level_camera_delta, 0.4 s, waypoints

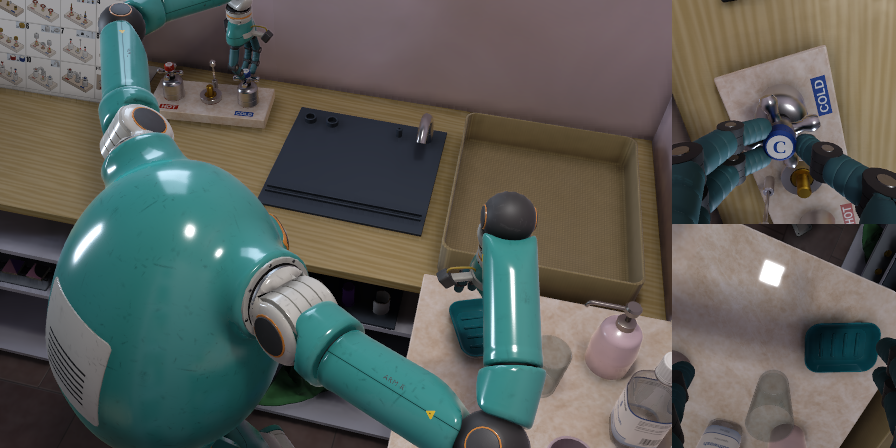R 238 934 671, -1 100 0, -18 0 98, 126, tips 0 -75 146, 12 74 147, -12 74 147. L -214 1058 1513, 0 100 0, -45 0 -89, 16, tips 0 16 145, 12 -17 146, -12 -16 146. Base. Camera 1187, 1 73 68, 100 -1 0

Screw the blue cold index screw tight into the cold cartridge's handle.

R500500500t500500500i500500500m500500500 L501497500500464500509t500505500i500495500m500495500 B500500500
